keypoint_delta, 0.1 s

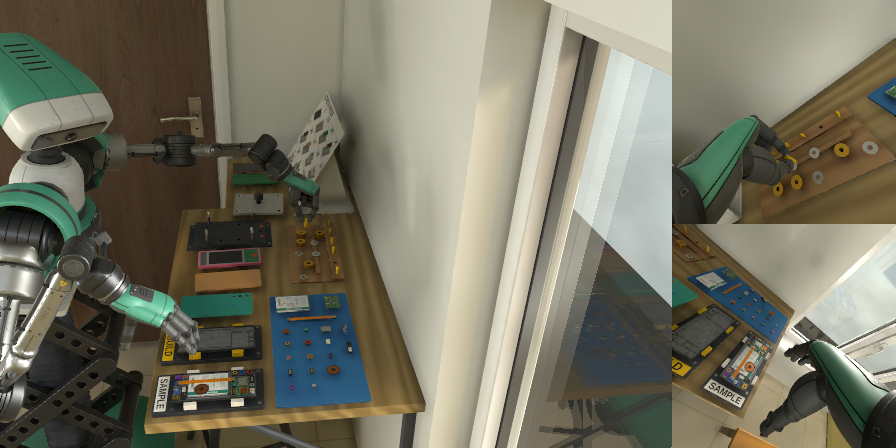R -297 732 872, 0 100 0, 99 0 14, 96, tips 15 -12 123, 21 106 124, 4 106 125, -13 107 122, -28 104 102. L -60 796 1471, 2 100 -1, -99 2 -14, 0, tips 15 -39 124, 16 -57 125, 7 -45 62, -10 -42 56, -22 -41 51. Base. Camera 1761, 1 48 88, 100 -3 0

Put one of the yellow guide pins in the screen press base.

R500500500 L456501533493499498502500500t502490497i501509497m500500500r500498499l500500500 B500500500
